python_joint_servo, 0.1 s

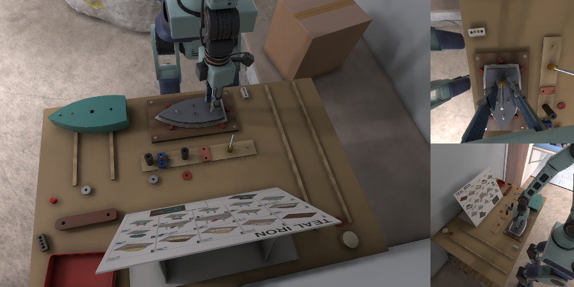R joints 7 18 5 142 -5 19 -101, 323 -16 70, 0 0 -100, 97 22 0, 26. Torso joints 383. Base. Camera 795 -154 747, -43 16 -89, 20 98 7
arm.servo_j([0.130, 0.319, 0.082, 2.485, -0.085, 0.339, -1.769])
arm.gripper.move(0.026)
torso.move(0.383)
base.move(0.000, 0.000, 0.000)

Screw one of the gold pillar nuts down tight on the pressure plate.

arm.servo_j([0.238, 0.323, 0.197, 2.486, -0.192, 0.342, -2.121])
arm.gripper.move(0.008)
